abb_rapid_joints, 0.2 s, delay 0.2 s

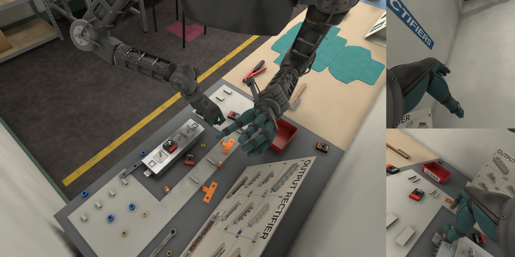R joints 28 46 -90 129 24 -47 16, 182 -4 77, -11 3 -99, 27 96 0, 34, tips 16 13 110, 15 80 111, 6 43 74, -10 40 66. L joints -25 3 -15 134 35 -1 4, 460 92 395, 77 -61 -15, -50 -44 -75, 96, tips 15 12 123, 21 -106 124, 4 -106 125, -13 -107 122. Torso joints 486. Base. Camera 745 87 805, -56 -16 -81, -30 95 3
T_ROB_R: MoveAbsJ [27.5,45.8,-90.0,128.8,24.1,-46.5,16.4], vmax, fine, tool0;
T_ROB_R: g_MoveTo 33.8;
T_ROB_R: Set_thumb [15.6,13.0,109.6];
T_ROB_R: Set_index [15.2,80.2,110.7];
T_ROB_R: Set_middle [6.2,43.4,73.9];
T_ROB_R: Set_ring [-10.3,40.3,66.2];
T_ROB_L: MoveAbsJ [-24.7,2.8,-14.8,134.3,35.2,-0.7,4.4], vmax, fine, tool0;
T_ROB_L: g_MoveTo 96.0;
T_ROB_L: Set_thumb [15.0,12.0,123.1];
T_ROB_L: Set_index [21.1,-105.7,124.2];
T_ROB_L: Set_middle [4.0,-106.2,125.3];
T_ROB_L: Set_ring [-12.6,-106.9,121.5];
Set_torso [485.8];
Set_base [0.0,0.0,0.0];

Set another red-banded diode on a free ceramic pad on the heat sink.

T_ROB_R: MoveAbsJ [17.8,32.9,-95.0,122.3,9.0,-51.0,20.5], vmax, fine, tool0;
T_ROB_R: Set_thumb [15.1,13.4,110.2];
T_ROB_R: Set_index [15.2,80.0,110.7];
T_ROB_R: Set_ring [-10.2,40.1,65.4];
T_ROB_L: MoveAbsJ [-24.6,3.0,-14.8,134.1,35.3,-0.5,4.5], vmax, fine, tool0;
Set_base [-0.1,0.0,0.0];
